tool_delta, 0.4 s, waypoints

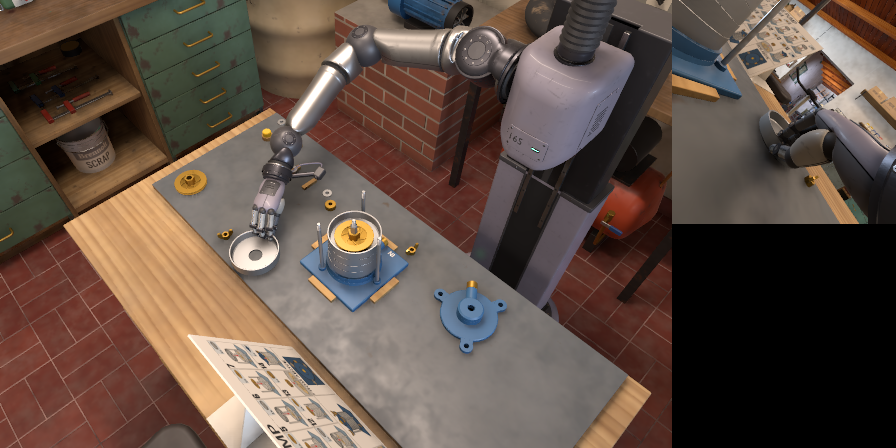R -165 863 663, -13 89 -43, -27 -45 -85, 0, tips 15 36 103, 17 47 105, 4 44 104, -11 46 101. Base. Camera 1755, -2 78 62, 100 3 0

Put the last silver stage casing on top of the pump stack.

R500501497500500500501t503532480i499478488m501491495r501496498 B500500500
